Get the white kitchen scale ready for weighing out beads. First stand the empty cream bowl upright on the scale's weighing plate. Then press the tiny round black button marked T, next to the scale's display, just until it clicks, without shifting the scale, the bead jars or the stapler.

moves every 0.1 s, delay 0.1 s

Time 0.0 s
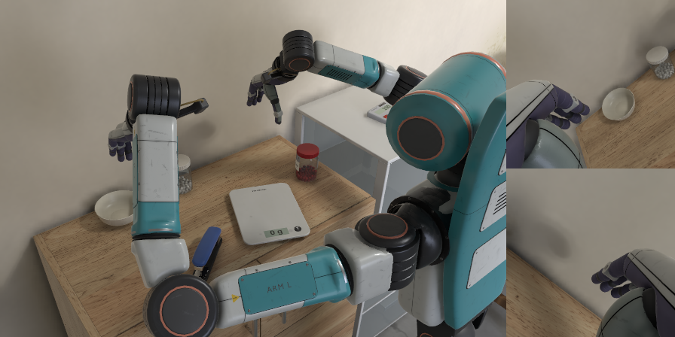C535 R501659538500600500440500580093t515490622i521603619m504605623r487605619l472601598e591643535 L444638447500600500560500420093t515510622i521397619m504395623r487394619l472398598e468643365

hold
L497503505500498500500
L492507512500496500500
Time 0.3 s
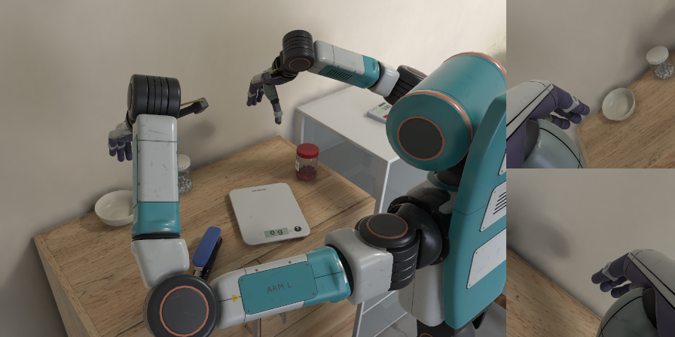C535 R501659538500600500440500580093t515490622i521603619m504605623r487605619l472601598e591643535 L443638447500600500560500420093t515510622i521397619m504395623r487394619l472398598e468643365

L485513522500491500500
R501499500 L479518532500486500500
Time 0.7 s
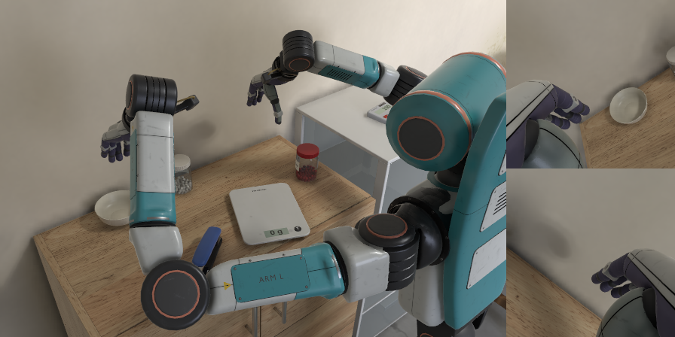C535 R501659538500600500440500580093t515490622i521603619m504605623r487605619l472601598e591643535 L436645458501600500572499431093t515510622i521397619m504395623r487394619l472398598e465645374

L478520532500481501500
L480520531500482501500
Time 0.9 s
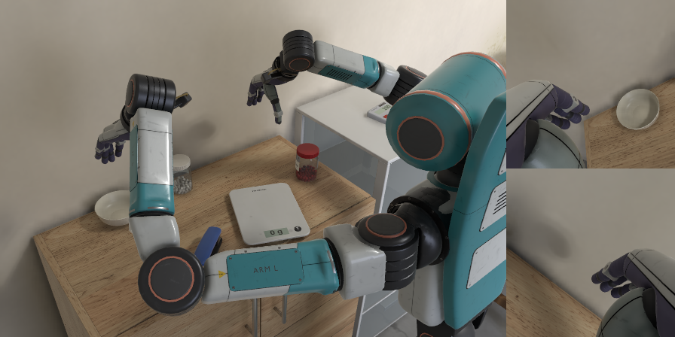C535 R501659538500600500440500580093t515490622i521603619m504605623r487605619l472601598e591643535 L431649465500600500581500441093t515510622i521397619m504395623r487394619l472398598e463647381

L481522529500482501500
L481523527500481500500
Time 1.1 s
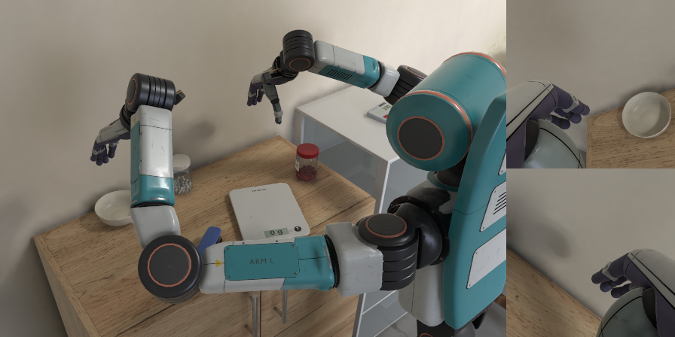C535 R501659539500600500440500580093t515490622i521603619m504605623r487605619l472601598e591643535 L427654472500600500588500452093t515510622i521397619m504395623r487394619l472398598e462648389

L482524526500481500500e500504530
L483526525500482501500
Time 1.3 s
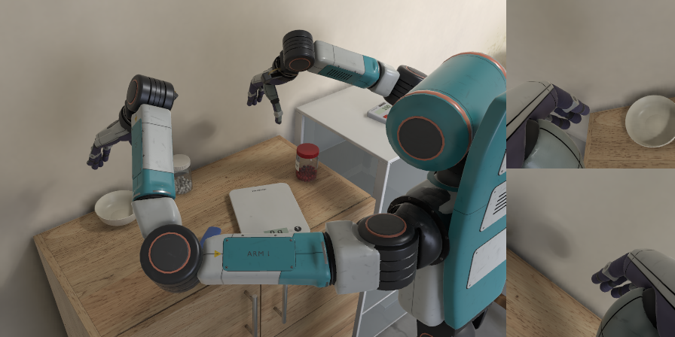C535 R501659538500600500440500580093t515490622i521603619m504605623r487605619l472601598e591643535 L422659478501600500594499466093t515510622i521397619m504395623r487394619l472398598e462650396

L484528524501482501500
L484532524501481501500
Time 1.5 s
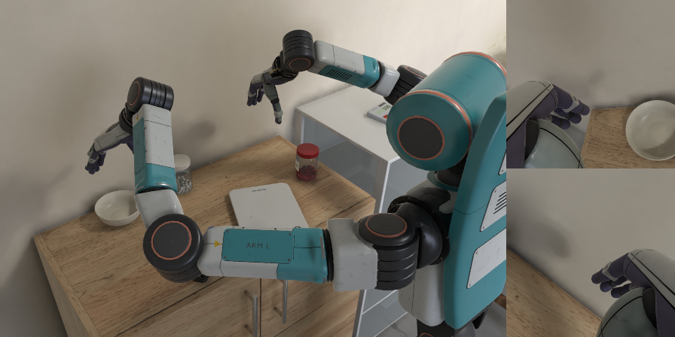C535 R501659538500600500440500580093t515490622i521603619m504605623r487605619l472601598e591642535 L419665483501600500598499479093t515510622i521397619m504395623r487394619l472398598e462650403

L484536524500481501500
L485540523500482501500
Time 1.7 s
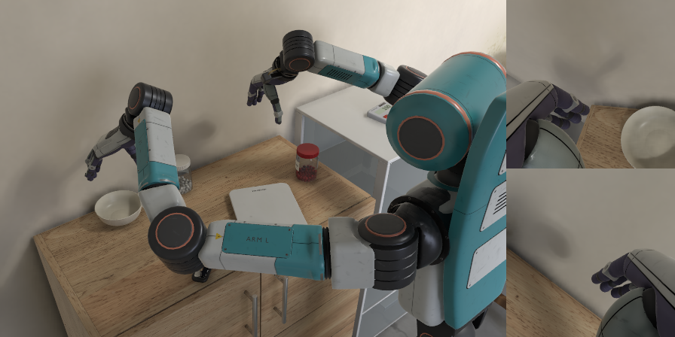C535 R501659538500600500440500580093t515490622i521603619m504605623r487605619l472601598e591643535 L415673489500600500600500493093t515510622i521397619m504395623r487394619l472398598e463652410

L486543521500485501500
L487544519500489500500
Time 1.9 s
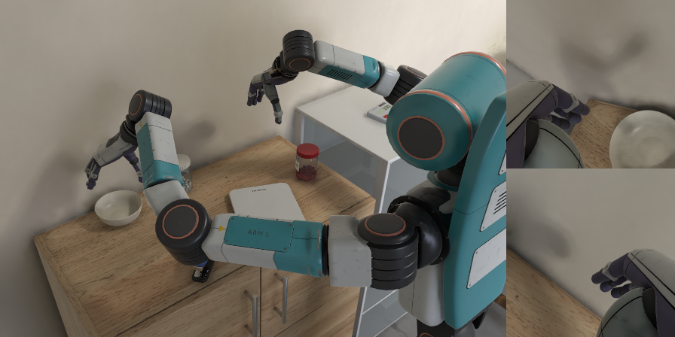C535 R501659539500600500440500580093t515490622i521603619m504605623r487605619l472601598e591642535 L412682494500600500600500506093t515510622i521397619m504395623r487394619l472398598e465655418

L490539515500493500500
L493528511
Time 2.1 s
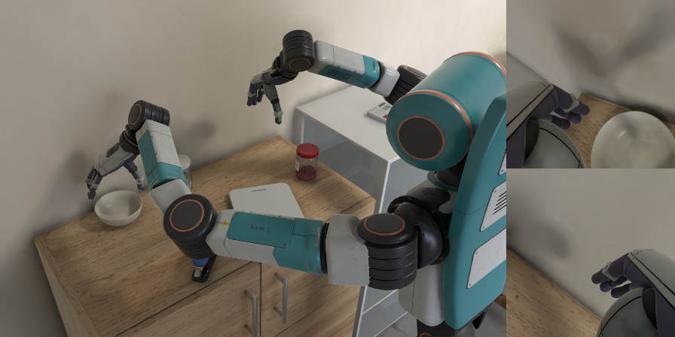C535 R501659539500600500440500580093t515490622i521603619m504605623r487605619l472601598e591642535 L409692498501600500599499513093t515510622i521397619m504395623r487394619l472398598e467658425

L496516506
L499506502
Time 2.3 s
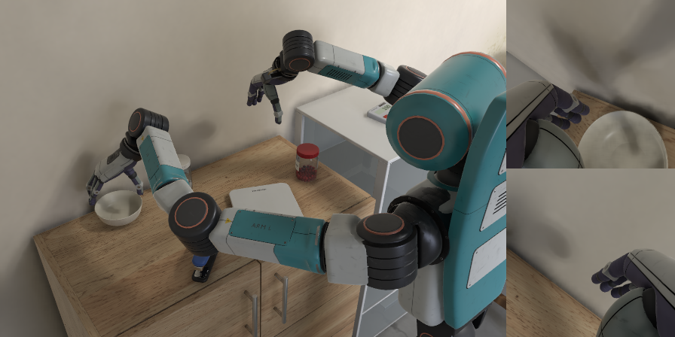C535 R501659539500600500440500580093t515490622i521603619m504605623r487605619l472601598e591642535 L408697500501600500599499515093t515510622i521397619m504395623r487394619l472398598e469660429

hold
hold
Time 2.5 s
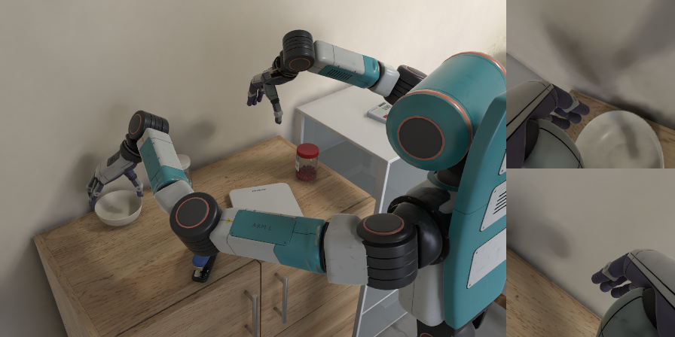C535 R501659539500600500440500580093t515490622i521603619m504605623r487605619l472601598e591642535 L408698500500600500599500515093t515510622i521397619m504395623r487394619l472398598e469661430

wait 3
L500498499
Le499497497
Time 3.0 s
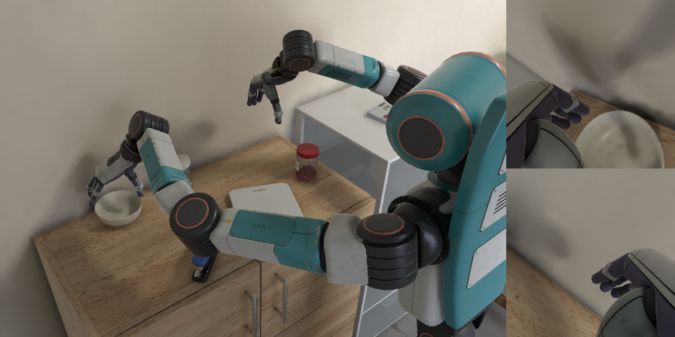C535 R501659539500600500440500580093t515490622i521603619m504605623r487605619l472601598e591642535 L408698500500600500599500515093t515510622i521397619m504395623r487394619l472398598e469661430

hold
hold
